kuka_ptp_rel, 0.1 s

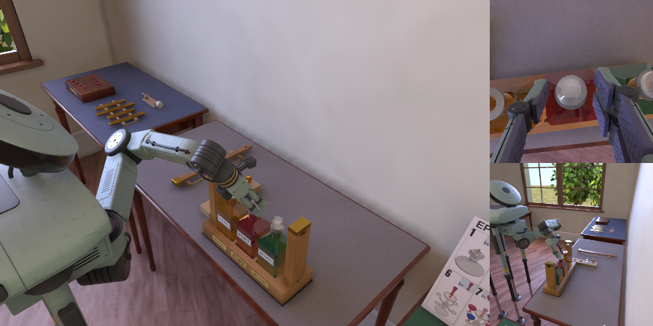R joints -54 103 57 132 -91 -95 109, 636 -103 991, 53 -9 -84, -17 -99 0, 47. Torso joints 577. Base. Camera 61 -666 1692, 57 59 -57, 72 -70 -1

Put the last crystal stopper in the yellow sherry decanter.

PTP_REL {A1 0.08, A2 0.68, A3 -1.73, A4 -0.60, A5 -1.54, A6 -0.96, A7 0.12}
